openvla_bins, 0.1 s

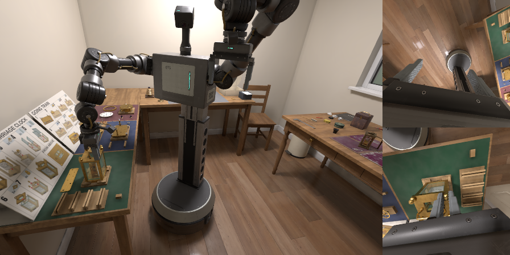R -417 126 790, -4 89 46, 30 45 -84, 13. L 122 -149 596, -5 89 46, -88 -25 39, 110. Base. Camera 647, 5 -89 -46

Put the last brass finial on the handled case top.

128 129 128 129 127 127 21 128 128 128 128 128 128 255 128 128 128
